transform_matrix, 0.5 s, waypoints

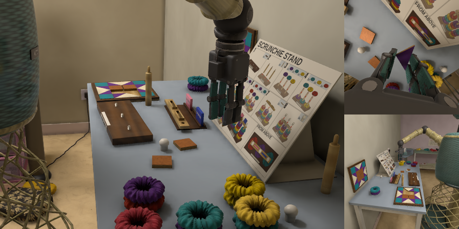R 704 -167 148, 1 0 -100, 64 -77 1, 34. Base. Camera 586 -1036 474, -1 93 -36, 100 2 3
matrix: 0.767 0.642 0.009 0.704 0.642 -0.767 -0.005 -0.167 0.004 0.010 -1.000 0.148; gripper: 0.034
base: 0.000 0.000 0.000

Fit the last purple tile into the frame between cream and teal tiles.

matrix: 0.767 0.642 0.003 0.573 0.642 -0.767 0.000 -0.039 0.003 0.002 -1.000 0.128; gripper: 0.030
base: 0.000 0.000 -0.001
